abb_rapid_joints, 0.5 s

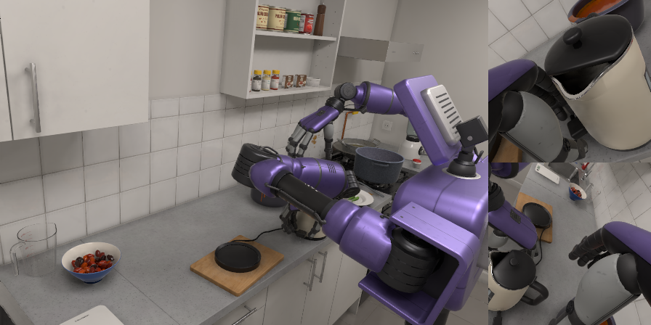R joints 126 54 -106 100 127 -64 -29, 697 -290 330, 0 0 -100, 33 95 0, 166, tips 26 -14 217, 37 177 219, 7 178 220, -22 179 213, -48 176 183. L joints 103 2 -104 115 57 -92 125, 593 -117 55, 6 -8 -99, -99 -14 -5, 57, tips 26 -40 218, 37 -123 220, 7 -124 219, -22 -124 213, -48 -128 191. Torso joints 468. Camera -146 1219 875, 60 -72 -34, -74 -66 10
T_ROB_R: MoveAbsJ [126.0,54.1,-106.3,100.4,127.4,-64.0,-29.1], vmax, fine, tool0;
T_ROB_R: g_MoveTo 165.6;
T_ROB_R: Set_thumb [26.0,-14.2,217.5];
T_ROB_R: Set_index [37.2,177.4,219.1];
T_ROB_R: Set_middle [6.9,177.7,219.6];
T_ROB_R: Set_ring [-22.0,178.7,213.1];
T_ROB_R: Set_little [-48.4,175.8,182.7];
T_ROB_L: MoveAbsJ [102.8,2.3,-103.9,114.8,56.5,-91.5,125.4], vmax, fine, tool0;
T_ROB_L: g_MoveTo 57.3;
T_ROB_L: Set_thumb [26.0,-40.2,217.8];
T_ROB_L: Set_index [36.9,-123.5,219.6];
T_ROB_L: Set_middle [7.1,-123.9,219.3];
T_ROB_L: Set_ring [-22.0,-124.1,212.6];
T_ROB_L: Set_little [-48.3,-128.3,191.5];
Set_torso [467.7];

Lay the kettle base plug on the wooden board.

T_ROB_R: g_MoveTo 165.4;
T_ROB_R: Set_thumb [25.8,-13.8,217.4];
T_ROB_R: Set_index [37.2,177.7,219.0];
T_ROB_R: Set_middle [7.0,178.0,219.6];
T_ROB_R: Set_ring [-21.9,179.2,213.2];
T_ROB_R: Set_little [-48.6,177.5,182.4];
T_ROB_L: MoveAbsJ [102.5,2.0,-104.6,114.8,55.7,-91.5,125.9], vmax, fine, tool0;
T_ROB_L: g_MoveTo 56.6;
T_ROB_L: Set_thumb [25.9,-40.5,217.8];
T_ROB_L: Set_index [37.0,-123.2,219.6];
T_ROB_L: Set_middle [7.1,-124.0,219.3];
T_ROB_L: Set_ring [-22.0,-124.8,212.6];
T_ROB_L: Set_little [-48.1,-128.5,191.5];
